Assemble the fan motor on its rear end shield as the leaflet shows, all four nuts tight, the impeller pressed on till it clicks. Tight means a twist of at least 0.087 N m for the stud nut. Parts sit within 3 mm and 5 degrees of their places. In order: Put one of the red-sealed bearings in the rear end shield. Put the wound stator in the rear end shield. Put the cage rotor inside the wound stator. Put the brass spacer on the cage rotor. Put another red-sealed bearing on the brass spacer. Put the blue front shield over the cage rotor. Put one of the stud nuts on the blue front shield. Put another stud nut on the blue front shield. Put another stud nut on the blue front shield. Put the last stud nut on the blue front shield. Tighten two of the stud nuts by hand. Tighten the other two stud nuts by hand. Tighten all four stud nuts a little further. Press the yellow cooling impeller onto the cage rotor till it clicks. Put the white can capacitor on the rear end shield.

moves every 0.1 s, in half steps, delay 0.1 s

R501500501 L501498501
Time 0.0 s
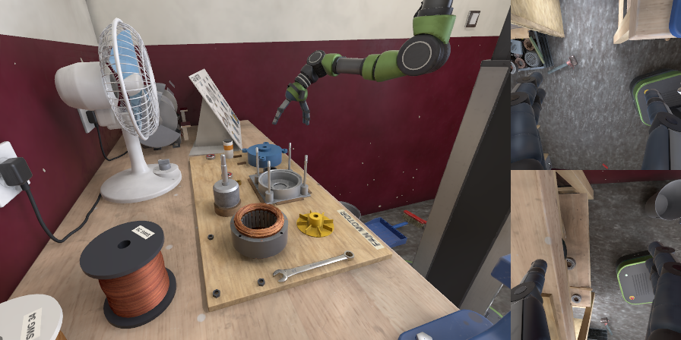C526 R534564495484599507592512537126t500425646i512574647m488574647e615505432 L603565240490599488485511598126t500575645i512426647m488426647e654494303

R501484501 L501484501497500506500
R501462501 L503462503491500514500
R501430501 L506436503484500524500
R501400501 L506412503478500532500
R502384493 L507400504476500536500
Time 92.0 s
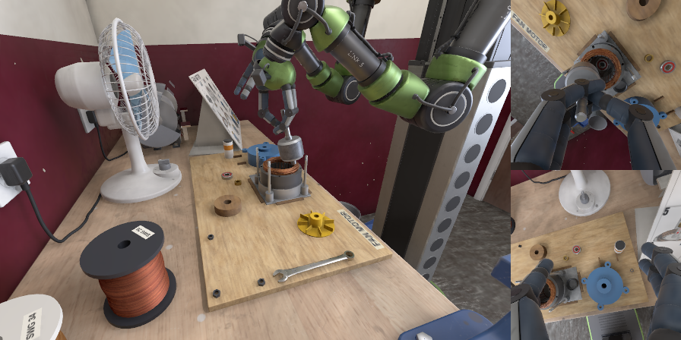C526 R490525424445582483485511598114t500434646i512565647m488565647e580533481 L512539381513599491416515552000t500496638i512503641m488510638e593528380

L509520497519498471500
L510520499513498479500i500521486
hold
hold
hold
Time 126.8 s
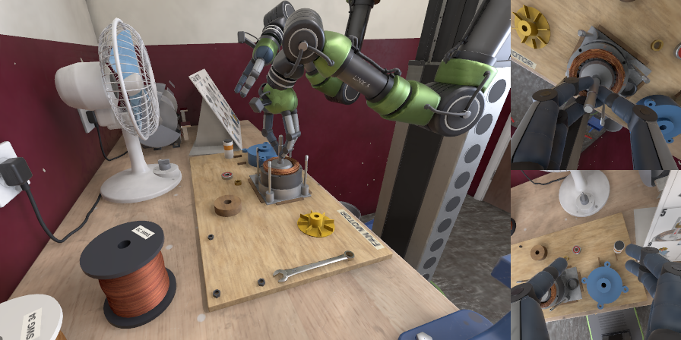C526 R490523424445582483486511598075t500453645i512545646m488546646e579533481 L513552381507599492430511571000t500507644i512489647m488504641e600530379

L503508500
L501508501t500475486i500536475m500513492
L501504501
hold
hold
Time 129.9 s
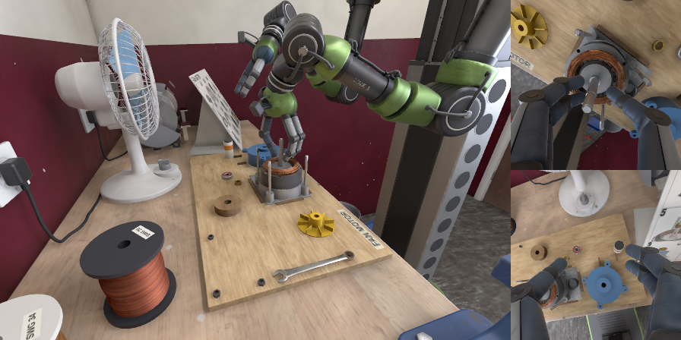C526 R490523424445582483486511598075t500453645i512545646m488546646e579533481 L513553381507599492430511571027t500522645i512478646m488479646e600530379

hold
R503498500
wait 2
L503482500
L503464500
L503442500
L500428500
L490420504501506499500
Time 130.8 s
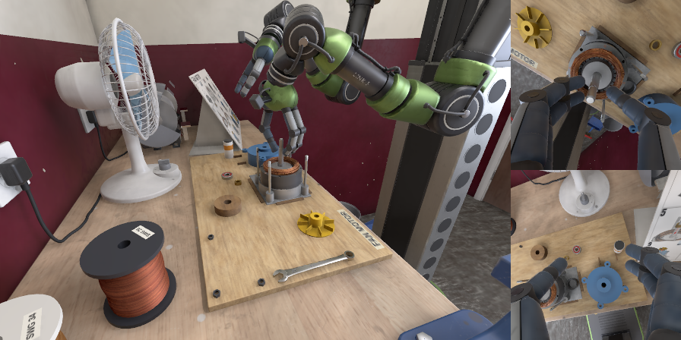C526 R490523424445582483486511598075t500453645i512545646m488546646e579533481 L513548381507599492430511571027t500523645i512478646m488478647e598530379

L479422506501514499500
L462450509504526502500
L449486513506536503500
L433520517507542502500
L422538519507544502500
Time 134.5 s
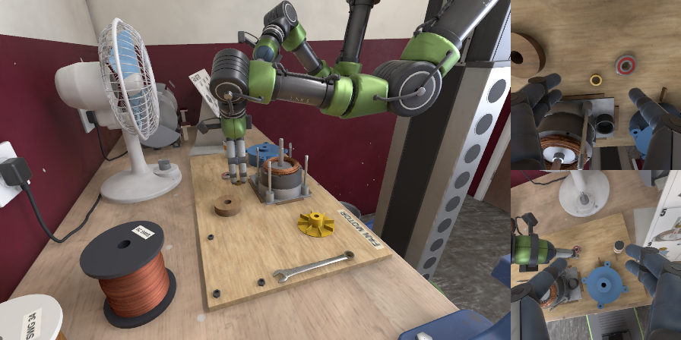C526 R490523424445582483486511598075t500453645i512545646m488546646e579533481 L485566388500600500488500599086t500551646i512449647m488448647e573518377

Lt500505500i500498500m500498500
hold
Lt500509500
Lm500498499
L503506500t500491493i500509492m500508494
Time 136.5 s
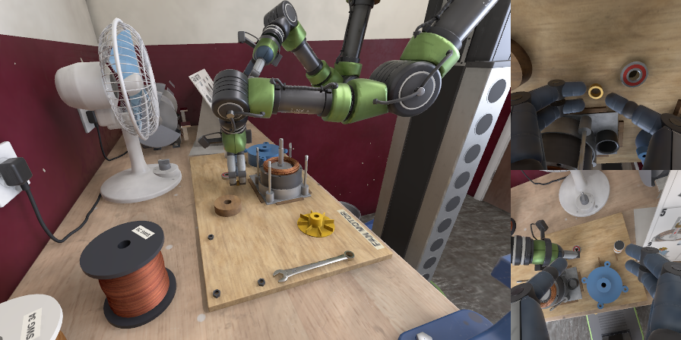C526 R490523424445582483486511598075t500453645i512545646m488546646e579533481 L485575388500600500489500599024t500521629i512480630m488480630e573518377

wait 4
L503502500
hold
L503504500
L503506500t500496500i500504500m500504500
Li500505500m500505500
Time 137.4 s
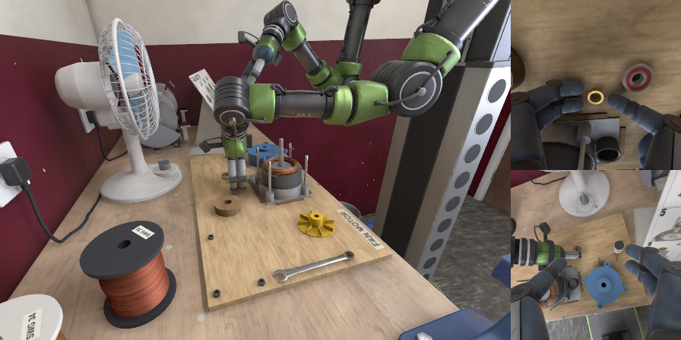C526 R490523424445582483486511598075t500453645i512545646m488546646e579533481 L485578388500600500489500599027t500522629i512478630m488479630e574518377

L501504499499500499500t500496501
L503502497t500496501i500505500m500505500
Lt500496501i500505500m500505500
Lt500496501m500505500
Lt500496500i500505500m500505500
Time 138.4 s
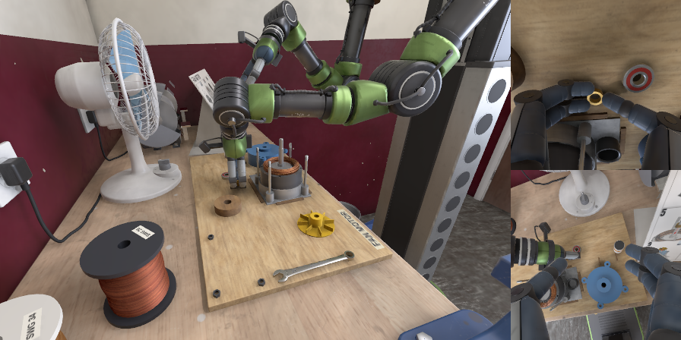C526 R490523424445582483486511598075t500453645i512545646m488546646e579533481 L485578388500600500489500599011t500516629i512489631m488487630e573518377

Li500502499
Lt500496499
Lt500497499
hold
hold
L503484500500498500500
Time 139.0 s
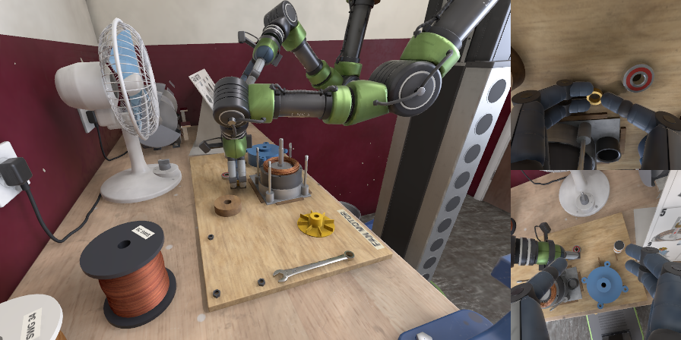C526 R490523424445582483486511598075t500453645i512545646m488546646e579533481 L485578388500600500489500599010t500514628i512488630m488487631e573518377

L503462500500496500500
L501428499500490500500
L504404499500486500500
L511388497500482500500
L526384495500478500500
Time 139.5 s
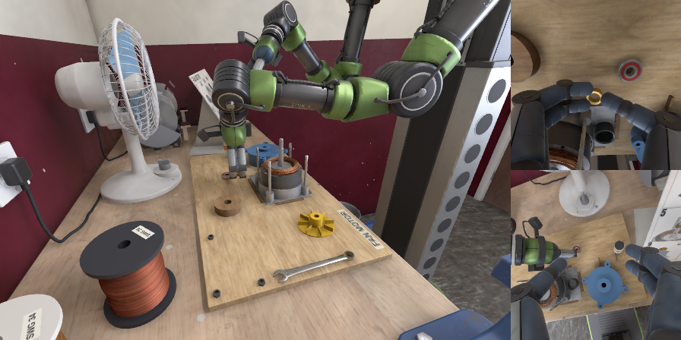C526 R490523424445582483486511598075t500453645i512545646m488546646e579533481 L485568387500600500484500599009t500514628i512489630m488487631e574519377

L548394487500470500500
L570408481501464499500
L588428474501462499500
L597444471501462499500
L593460473499464499500
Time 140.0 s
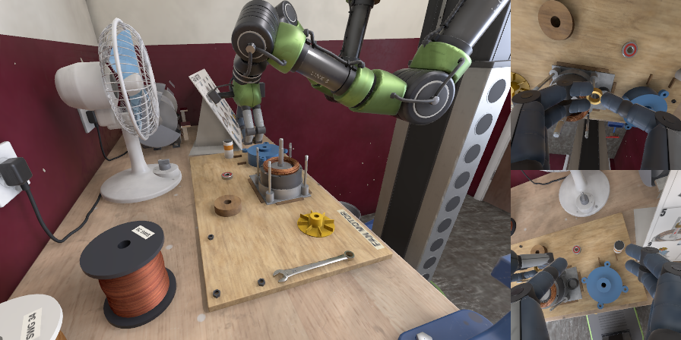C526 R490523424445582483486511598075t500453645i512545646m488546646e579533481 L496546385500600500463499593009t500514628i512489630m488487631e582523377

L581474475499468499500
L560490482499476499500
L540504490501486499500
L521508496
hold
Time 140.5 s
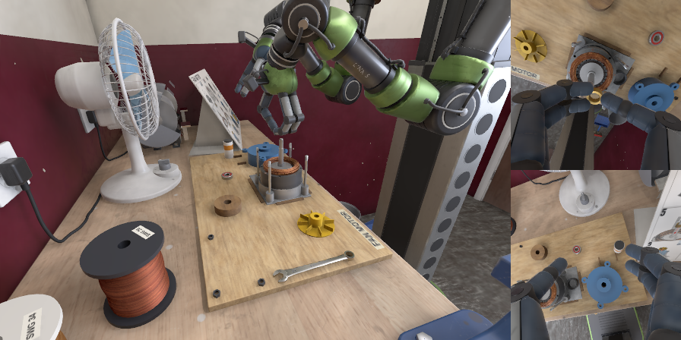C526 R490523424445582483486511598075t500453645i512545646m488546646e579533481 L511541380500600500444499583009t500514628i512489630m488487631e595529377

L504502499499498499500
hold
hold
hold
L503500500
L503504500499502501500
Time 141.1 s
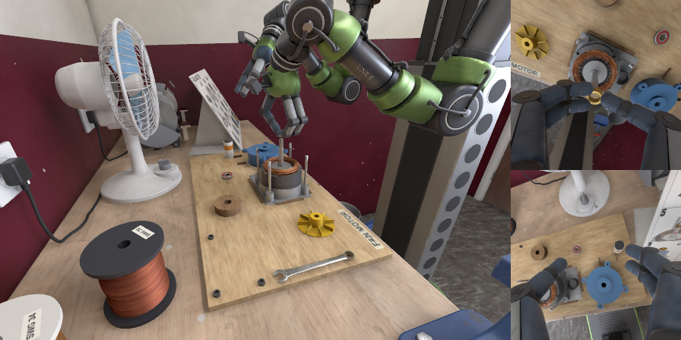C526 R490523424445582483486511598075t500453645i512545646m488546646e579533481 L512542380501600500442500582009t500514628i512489630m488487631e596529377

L503508497
L501512499
L503512500t500498500i500503498m500505497
L503512500501500501500
L503512500
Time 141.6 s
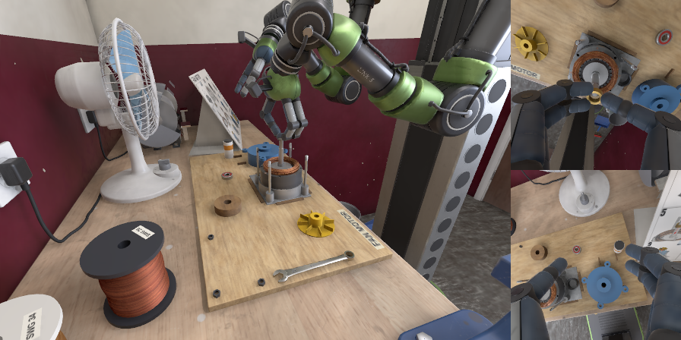C526 R490523424445582483486511598075t500453645i512545646m488546646e579533481 L512544379500600500443500582009t500514629i512489630m488487631e597529377

L503514500
L501514501
L501512501
L501512501
L503512500
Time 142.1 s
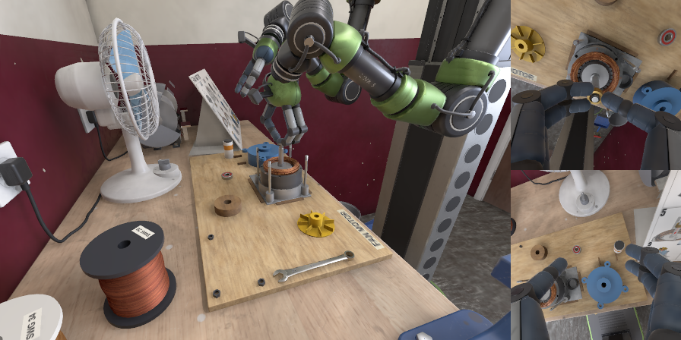C526 R490523424445582483486511598075t500453645i512545646m488546646e579533481 L512547379500600500443500582010t500515629i512489630m488487631e599530377

L503512500
L503512500
L503512500
L501512501
L501512501
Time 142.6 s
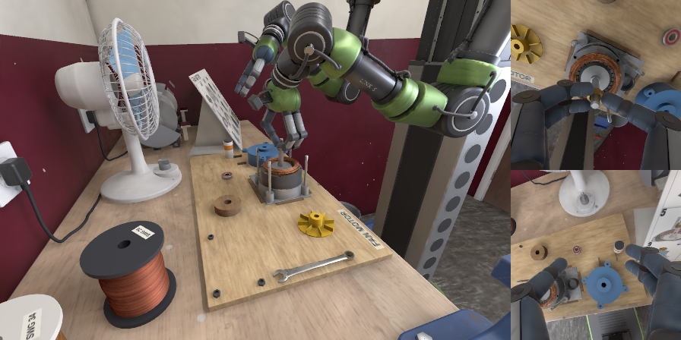C526 R490523424445582483486511598075t500453645i512545646m488546646e579533481 L512550379500600500443500582010t500515629i512489630m488487631e600530377

L501512501
L503512500
L503512500
L503512500
L501512501
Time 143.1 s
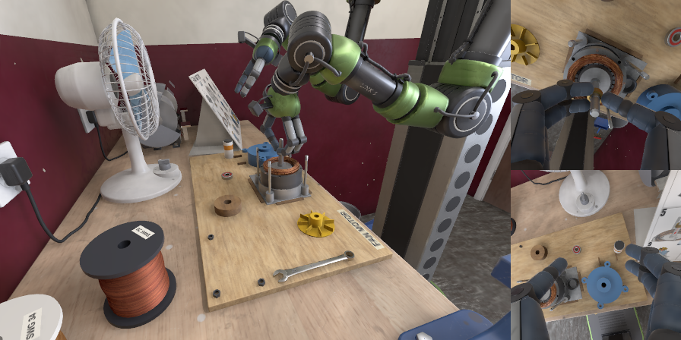C526 R490523424445582483486511598075t500453645i512545646m488546646e579533481 L512553379500600500443500582010t500515629i512489630m488487631e601530378

L501512501
L501512501
L503512500t500496498i500501499m500504498
L503512500
L503512500
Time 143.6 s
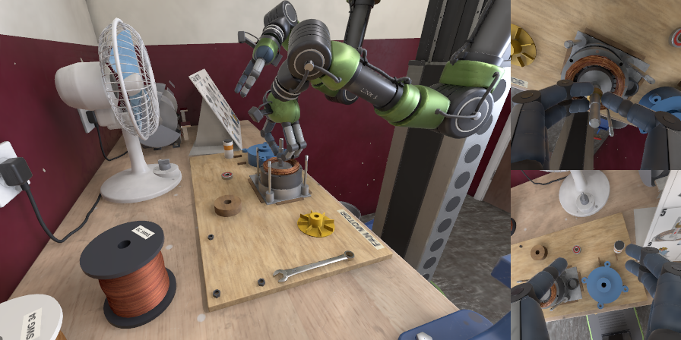C526 R490523424445582483486511598075t500453645i512545646m488546646e579533481 L512556379500600500443500582010t500515629i512489630m488487631e602531378

L500512500
L500514500
L503512500
L503510500
hold
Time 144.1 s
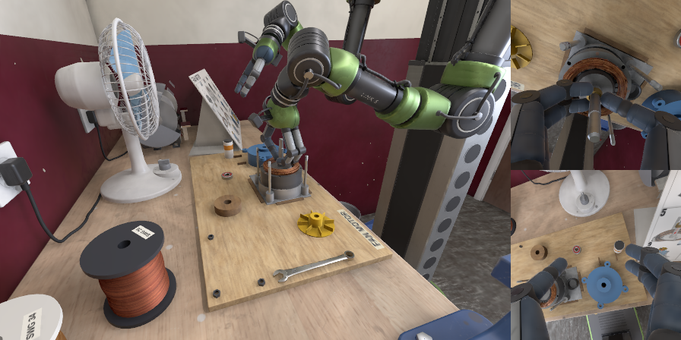C526 R490523424445582483486511598075t500453645i512545646m488546646e579533481 L512559379500600500443500582009t500514629i512488630m488487631e603531378

L503498500
hold
hold
hold
hold
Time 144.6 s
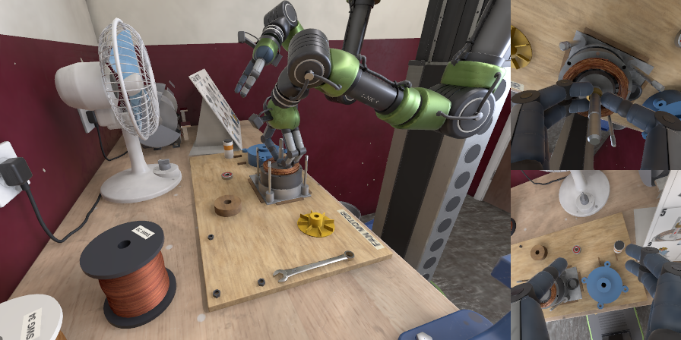C526 R490523424445582483486511598075t500453645i512545646m488546646e579533481 L512559379500600500443500582009t500514629i512488630m488487631e603531378

hold
Lt500498499m500503498
Lt500499500i500501500m500501500
Lt500501500i500499500m500499500
Lt500502500i500498500m500498500
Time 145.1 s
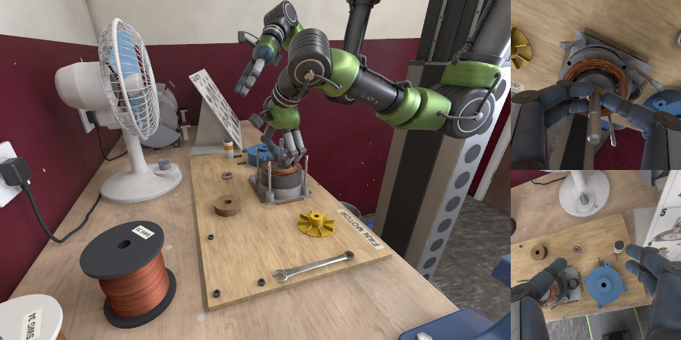C526 R490523424445582483486511598075t500453645i512545646m488546646e579533481 L512559379500600500443500582010t500514629i512488630m488487631e604531378

Lt500504500i500496500m500496500
Lt500505500i500495500m500495500
Lt500506500i500493500m500494500
Lt500504500
hold
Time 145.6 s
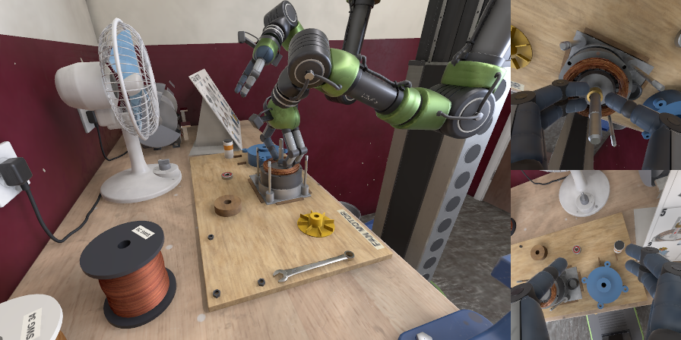C526 R490523424445582483486511598075t500453645i512545646m488546646e579533481 L512559379500600500443500582020t500520629i512483630m488482631e604531378

Li500498501
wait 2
Rt500498501i500502501m500501501
Rt500491502i500509502m500508502
Rt500482502i500518502m500518502
Rt500477500i500524500m500522500
Rt500480498i500520498m500520498
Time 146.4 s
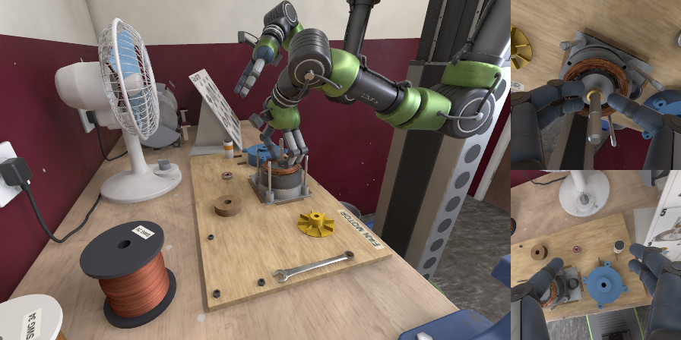C526 R490523424445582483486511598092t500445647i512554648m488554648e579533481 L512559379500600500443500582026t500522629i512479631m488479631e604531378

Rt500488498i500512498
hold
hold
hold
R497516491502500493500t500509500i500491500m500491500 L501478501
R491536479505500487500t500512500i500487500m500488500 L501456501
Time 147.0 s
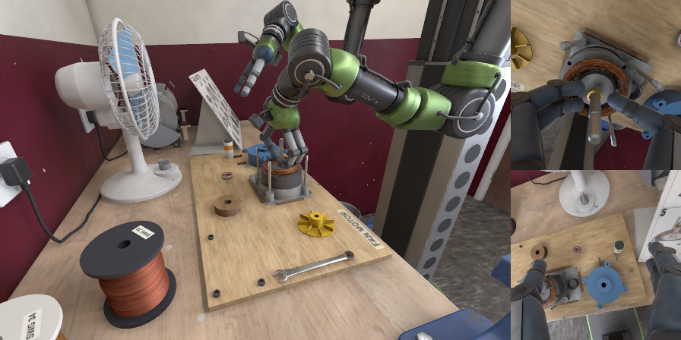C526 R490523424445582483486511598126t500425645i512574646m488574647e579533481 L512559379500600500443500582026t500522629i512479631m488479631e604531378

R483562464508500479500t500512500i500488500m500488500 L501434501
R477580453509500472500t500511500i500489500m500489500 L501426499
R473592446509500466500t500511500i500488500m500489500 L502426484497502506500
R470598443511500465500t500511500i500488500m500489500 L502430468495504513500
R472600441509500463500t500511500i500489500m500489500 L504440444489506524500
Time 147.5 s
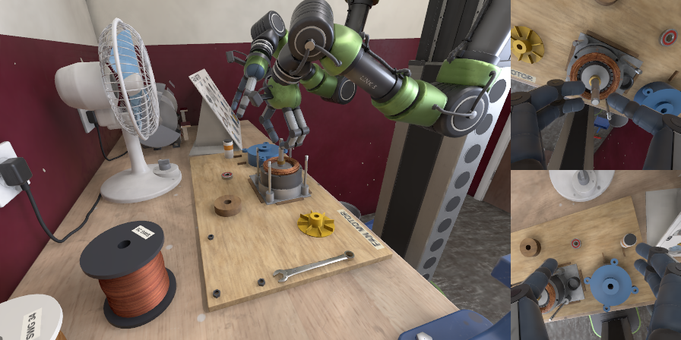C526 R486537417459591488487508599098t500442646i512556647m488557647e572531477 L512547379498600500443499582026t500522629i512479631m488479631e599530377

R473600440509498463500t500511498i500488495m500489497 L505448424486508532500
R473598443511498465500t500511494i500488491m500489493 L507456411486508538500
R473594446511500468500t500512488i500487485m500488487 L507458405485510539500
R477584453508500471500t500512486i500489488m500488487 L507458405483510541500
R481572460506500475500t500511489i500496493m500490490 L505458407483510541500
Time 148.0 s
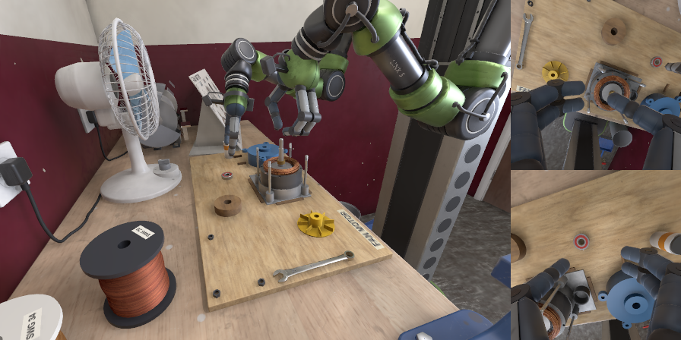C526 R480559404485599496488502599061t500459640i512536638m488538640e558526467 L512535363475597492449494586026t500522629i512479631m488479631e603531374

R485554470505500482500t500504494i500496497m500496495 L505462412485508539500
R491538479505500487500t500503498i500497499m500497498 L505466421486506535500
R495520489502500493500t500502499i500498499m500497499 L505472438488506528500
Rt500508496i500494498m500493498 L504478455491504520500
Rt500504498i500497499m500498499 L504486475494502511500
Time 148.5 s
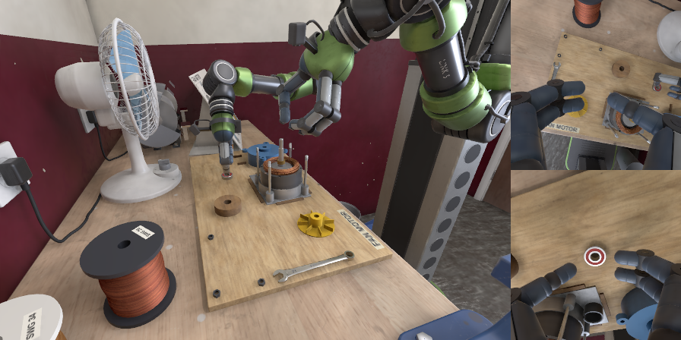C526 R477571397500600500488500599042t500469630i512529631m488529630e549520461 L512527344449585485457490590026t500522629i512479631m488479631e609532372

Rt500500501i500500501m500501501
Rt500497502i500502501
Rm500502501
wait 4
L500500503
hold
hold
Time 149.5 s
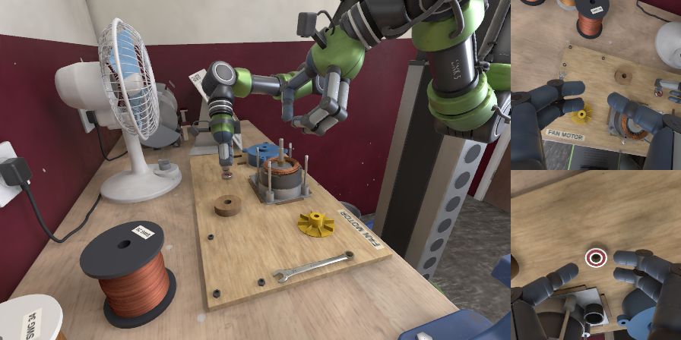C526 R477571397500600500488500599040t500471629i512528631m488528631e549520461 L512526340445582483458490590026t500522629i512479631m488479631e610532372

hold
R501514501
R500526503
R500532503
R500528503
R503518503
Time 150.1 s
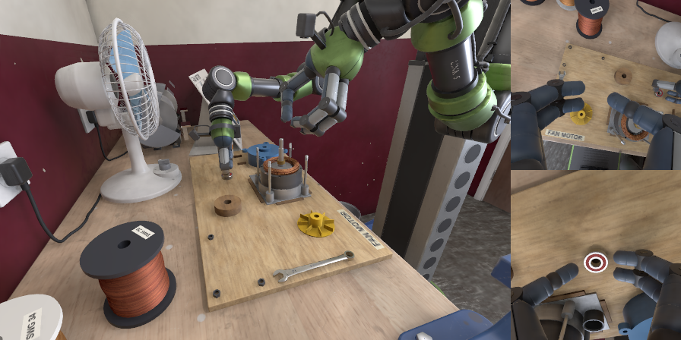C526 R477575397500600500488500599040t500471629i512528631m488528631e548520461 L512526340445582483458490590026t500522629i512479631m488479631e610532372

hold
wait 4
R500500500
hold
Rt500504500i500496500m500496500
R501500501t500505500i500495500m500495500
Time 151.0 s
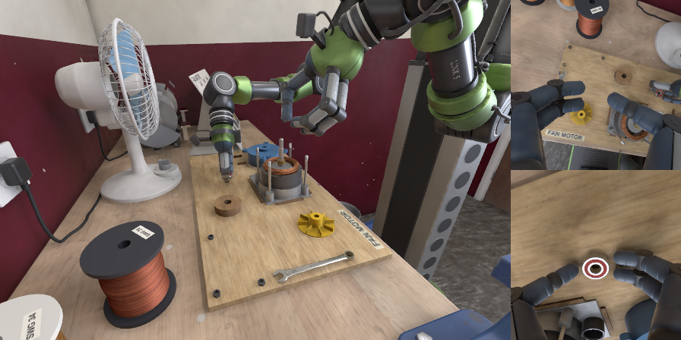C526 R477577397500600500488500599039t500471629i512528631m488528631e549520461 L512526341445582483458490590026t500522629i512479631m488479631e610532372

Ri500495500m500495500
Rt500504500i500495500m500495500
Rt500504500i500495500m500495500
Rt500504501i500495500m500495500
Rt500499501i500495500m500499500
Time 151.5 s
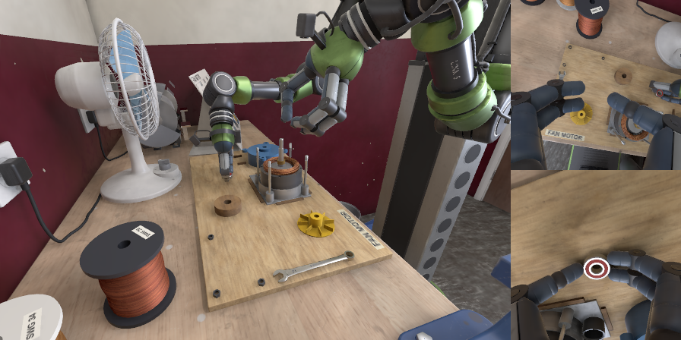C526 R477577397500600500488500599026t500477629i512521631m488521631e548520461 L512526340445582483458490590026t500522629i512479631m488479631e610532372

R503502503t500500501i500499500
Rt500502499i500499499m500498499
Rt500505497i500498498m500496498
R501500501
R501500501
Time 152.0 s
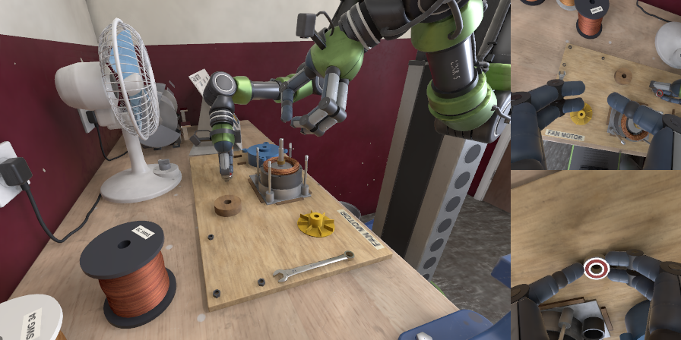C526 R477577397500600500488500599025t500478629i512519630m488520631e549520461 L512526340445582483458490590026t500522629i512479631m488479631e610532372

Rt500504499
R501500501
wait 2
R501482501
R501462501
R503428500
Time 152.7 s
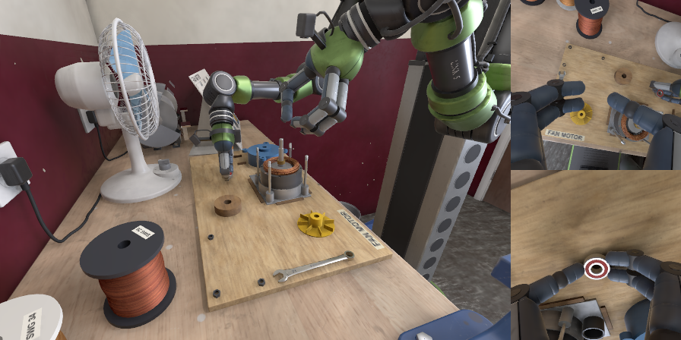C526 R477576397500600500488500599024t500478629i512519630m488520631e548520461 L512526340445582483458490590026t500522629i512479631m488479631e610532372

R507406499
R524394491
R543394481
R566406468
R580420460
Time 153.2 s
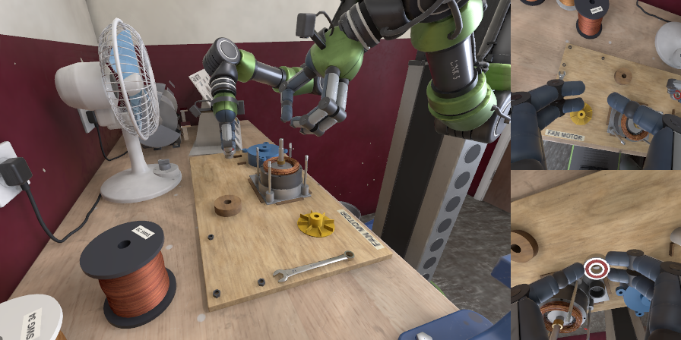C526 R481556395500600500488500599024t500478629i512519630m488520631e549520460 L512526341445582483458490590026t500522629i512479631m488479631e610532372

R592432454
R596438453
R596442453
R593448456
R583466460
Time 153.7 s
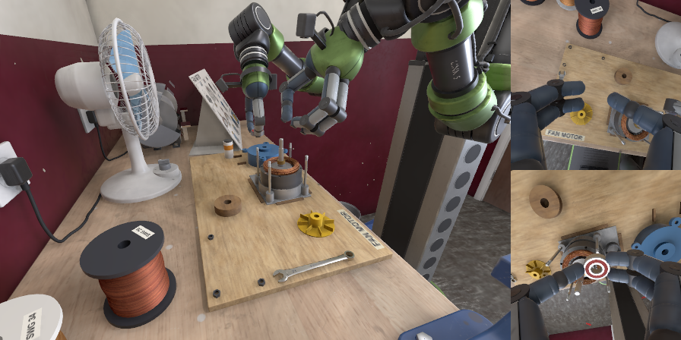C526 R501542385499600500488500599024t500478629i512519630m488520631e556522456 L512526340445582483458490590026t500522629i512479631m488479631e610532372

R570488467
R547510477
R526522489
R511518497
hold
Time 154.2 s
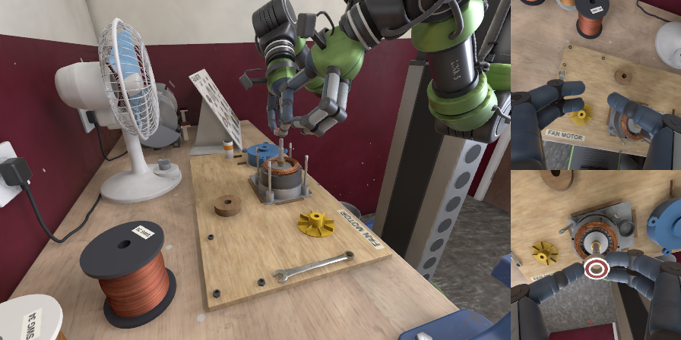C526 R512542379500600500489500599024t500478629i512519630m488520631e562523455 L512526340445582483458490590026t500522629i512479631m488479631e610532372

hold
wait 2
R501502501
R500506503
R500510503
R500512503
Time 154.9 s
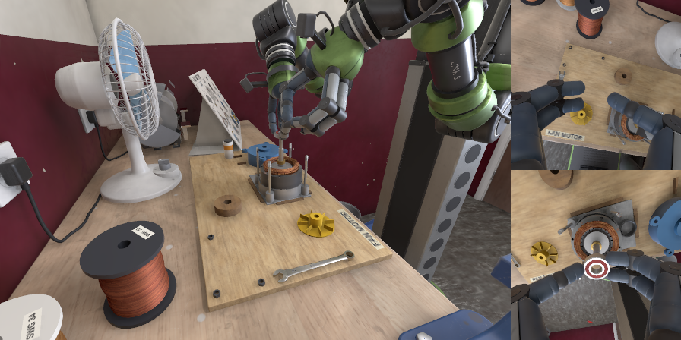C526 R512543379500600500488500599024t500478629i512519630m488520631e562524455 L512526340445582483458490590026t500522629i512479631m488479631e610532372

R501512501
R501512501
R503512503
R503512503
R501512501
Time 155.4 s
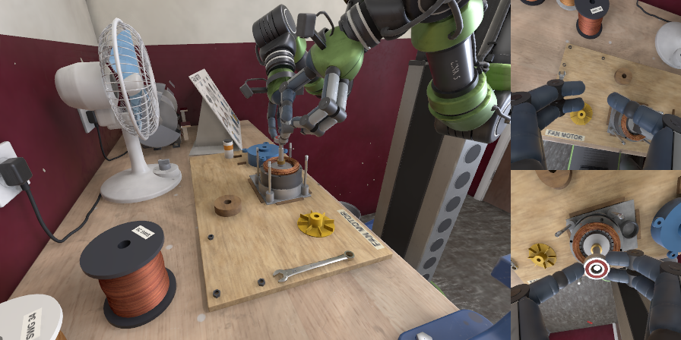C526 R512546379500600500488500599024t500478629i512519630m488520631e563524456 L512526340445582483458490590026t500522629i512479631m488479631e610532372

R501512501
R501512501
R501512501
R501512501
R501512501
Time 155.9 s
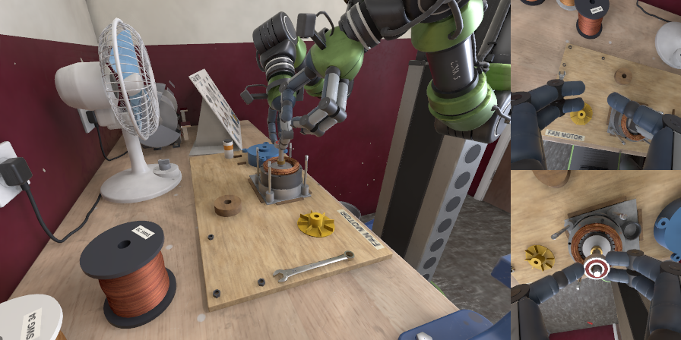C526 R512549379500600500488500599024t500478629i512519630m488520631e564525457 L512526340445582483458490590026t500522629i512479631m488479631e610532372

R503512503
R503512503
R503512503
R501512501
R501512501
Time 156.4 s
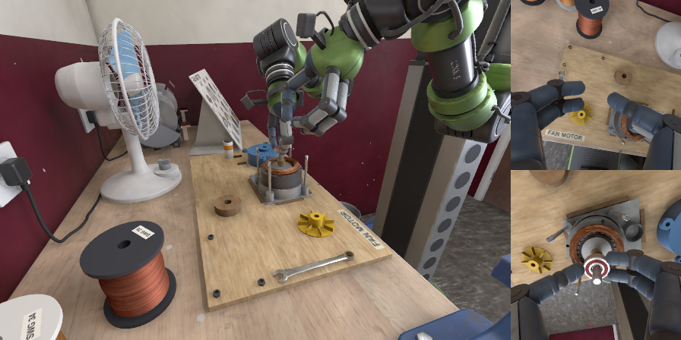C526 R512552379500600500488500599024t500478629i512519630m488520631e564525458 L512526340445582483458490590026t500522629i512479631m488479631e610532372

R501512501
R501512501
R501512501
R500512503
R501512504
